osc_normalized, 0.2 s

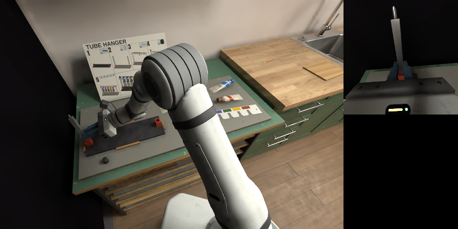R 260 589 96, -52 80 -30, 84 55 1, 13. Base. Head 14 49. Camera -1 169 624, 64 16 -75, 24 -97 0

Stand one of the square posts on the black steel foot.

[0.000, 0.000, -0.006, 0.000, 0.000, 0.000, 1.00, 0.000, 0.000, 0.000, 0.000, 0.000]
